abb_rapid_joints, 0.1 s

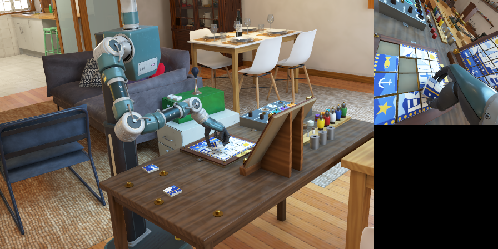R joints 35 25 -78 110 16 -64 42, 396 101 842, 0 1 -100, 75 66 0, 50, tips 15 15 125, 23 80 125, 6 80 125, -10 43 56, -22 41 51. Torso joints 792. Base. Camera 1354 -1438 1605, -55 76 -34, 82 56 -7
MoveAbsJ [35.5,24.7,-78.0,109.7,16.0,-63.5,42.0], vmax, fine, tool0;
g_MoveTo 50.2;
Set_thumb [15.1,15.1,124.5];
Set_index [23.2,80.2,125.2];
Set_middle [6.0,80.3,125.3];
Set_ring [-10.0,42.6,55.9];
Set_little [-21.9,41.4,50.7];
Set_torso [792.1];
Set_base [0.0,0.0,0.0];

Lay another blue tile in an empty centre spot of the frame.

MoveAbsJ [28.7,12.9,-76.4,106.2,-0.4,-80.3,59.4], vmax, fine, tool0;
g_MoveTo 35.4;
Set_thumb [15.4,30.2,122.5];
Set_index [22.7,73.2,124.6];
Set_middle [5.6,72.4,124.2];
Set_ring [-10.1,42.8,55.8];
Set_little [-21.2,40.6,51.1];
Set_base [0.0,-0.1,0.0];
